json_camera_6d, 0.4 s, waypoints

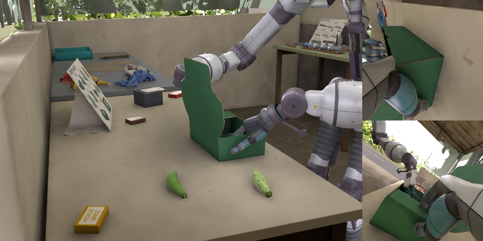R 101 -25 1558, 19 94 -29, 26 -34 -90, 37, tips 22 30 152, 30 88 154, 6 88 154. L 175 97 1337, -73 66 -17, 29 7 -96, 5, tips 16 -37 153, 28 -63 153, 6 -61 151. Base. Camera 1285, -3 -96 -28
{"right": {"position": [0.101, -0.025, 1.558], "rotation": [0.945, -0.096, 0.311, 0.263, -0.337, -0.904], "gripper": 0.037, "thumb": [0.022, 0.030, 0.152], "index": [0.030, 0.088, 0.154], "middle": [0.006, 0.088, 0.154]}, "left": {"position": [0.175, 0.097, 1.337], "rotation": [0.619, 0.748, 0.241, 0.288, 0.070, -0.955], "gripper": 0.005, "thumb": [0.016, -0.037, 0.153], "index": [0.028, -0.063, 0.153], "middle": [0.006, -0.061, 0.151]}, "base": [0.000, 0.000, 0.000]}

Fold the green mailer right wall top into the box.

{"right": {"position": [0.086, -0.003, 1.542], "rotation": [0.936, 0.065, 0.347, 0.351, -0.071, -0.934], "gripper": 0.041, "thumb": [0.022, 0.030, 0.153], "index": [0.030, 0.087, 0.154], "middle": [0.006, 0.089, 0.154]}, "left": {"position": [0.173, 0.110, 1.342], "rotation": [0.585, 0.777, 0.233, 0.292, 0.067, -0.954], "gripper": 0.000, "thumb": [0.024, -0.064, 0.145], "index": [0.029, -0.050, 0.147], "middle": [0.006, -0.060, 0.150]}, "base": [0.000, 0.000, 0.000]}
